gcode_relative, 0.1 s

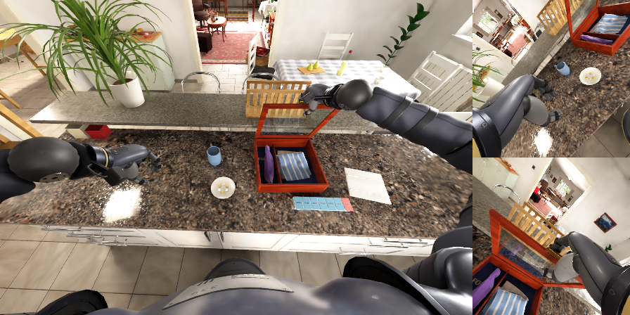R 626 -324 353, 34 -1 -94, 94 -1 34, 28, tips 15 25 125, 24 68 126, 7 68 125, -10 40 66, -22 39 60. L 398 223 318, 0 0 -100, -91 42 0, 30, tips 15 -24 124, 24 -69 125, 7 -69 125, -10 -40 66, -22 -39 60. Base. Head -6 52. Camera 126 -7 713, 62 -6 -78, -10 -100 0

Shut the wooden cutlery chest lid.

T1 G91 G1 X-2.0 Y0.2 Z-1.6 A0.0 B-0.6 C-0.1 S26.5
T2 G91 G1 X0.0 Y0.0 Z0.0 A0.0 B0.0 C0.0 S29.6
